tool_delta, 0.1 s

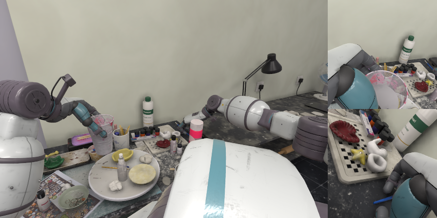R 162 550 902, -4 100 9, -94 -6 34, 17, tips 24 32 133, 25 85 135, 9 54 93. L -211 298 541, 59 77 26, 40 0 -92, 72, tips 21 -8 153, 30 -101 155, 6 -100 155. Camera 551, 1 39 92, 100 -2 0

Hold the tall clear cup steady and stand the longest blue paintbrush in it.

R500500501500500500501t500500500i500500500m499500500 L500500499500500500485t501491500i500505499m500503499
